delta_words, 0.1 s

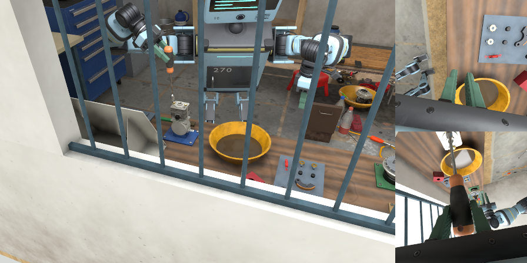R -111 482 1113, 70 63 -34, 44 -1 90, 33. L 389 634 1019, 0 100 -1, -51 -1 -86, 16. Base. Camera 846, -1 60 80, 100 1 0

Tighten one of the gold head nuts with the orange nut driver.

R right 1 tipaway 0 close 33 L right 0 B500500500
